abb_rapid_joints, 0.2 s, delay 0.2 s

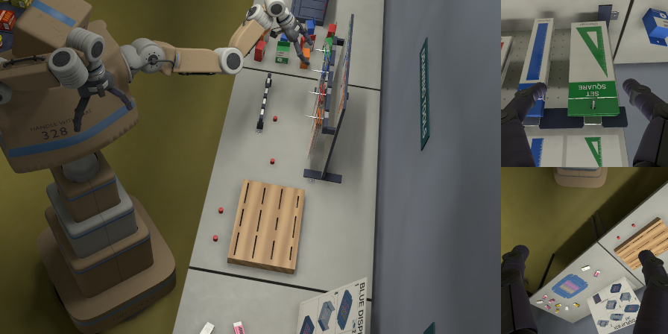R joints 156 -18 -124 50 63 107 -152, 252 50 537, 9 0 -100, 0 100 0, 126, tips 0 -74 146, 0 74 147. L joints 26 60 105 64 -40 -99 -111, 106 884 257, 42 45 -79, -74 68 -1, 90, tips 0 54 146, 0 -53 146. Torso joints 577. Base. Camera 1239 -230 1729, -45 36 -82, 54 84 7
T_ROB_R: MoveAbsJ [155.8,-18.1,-124.2,50.2,62.6,107.2,-152.2], vmax, fine, tool0;
T_ROB_R: g_MoveTo 126.1;
T_ROB_R: Set_thumb [0.0,-74.4,146.1];
T_ROB_R: Set_index [0.0,73.6,146.7];
T_ROB_L: MoveAbsJ [26.1,60.4,104.5,63.8,-39.9,-99.0,-110.6], vmax, fine, tool0;
T_ROB_L: g_MoveTo 90.5;
T_ROB_L: Set_thumb [0.0,53.8,146.1];
T_ROB_L: Set_index [0.0,-53.2,146.5];
Set_torso [577.1];
Set_base [0.0,0.0,0.0];

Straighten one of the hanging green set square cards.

T_ROB_R: MoveAbsJ [155.7,-18.0,-124.3,50.3,62.6,107.2,-152.2], vmax, fine, tool0;
T_ROB_L: MoveAbsJ [19.8,64.5,103.4,53.8,-35.5,-92.2,-110.3], vmax, fine, tool0;
T_ROB_L: g_MoveTo 90.9;
T_ROB_L: Set_thumb [0.0,53.8,146.0];
T_ROB_L: Set_index [0.0,-53.6,146.4];
Set_base [0.1,0.1,0.0];
